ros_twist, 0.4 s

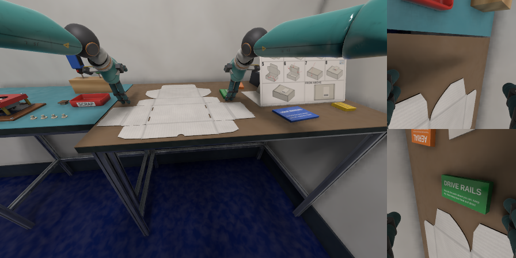R 790 -231 872, 74 -1 -68, -68 -1 -74, 126, tips 0 -75 146, 12 74 147, -12 74 147. L 790 228 878, 74 -1 -67, 67 1 74, 126, tips 0 75 145, 12 -74 147, -12 -74 147. Base. Head -6 35. Camera 195 -9 1041, 82 -8 -57, -10 -99 0

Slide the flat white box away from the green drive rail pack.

right_twist: {linear: {x: -0.002, y: 0.000, z: -0.012}, angular: {x: 0.00, y: 0.00, z: 0.00}}
right_gripper: {position: 0.126}
right_thumb: {thumb_x: 0.000, thumb_y: 0.000, thumb_z: 0.000}
right_index: {index_x: 0.000, index_y: 0.000, index_z: 0.000}
right_middle: {middle_x: 0.000, middle_y: 0.000, middle_z: 0.000}
left_twist: {linear: {x: -0.005, y: -0.001, z: -0.028}, angular: {x: 0.00, y: 0.00, z: 0.00}}
left_gripper: {position: 0.126}
left_thumb: {thumb_x: 0.000, thumb_y: 0.000, thumb_z: 0.000}
left_index: {index_x: 0.000, index_y: 0.000, index_z: 0.000}
left_middle: {middle_x: 0.000, middle_y: 0.000, middle_z: 0.000}
cmd_vel: {linear: {x: 0.000, y: 0.000}, angular: {z: 0.000}}
head: {pan: 0.00, tilt: 0.00}
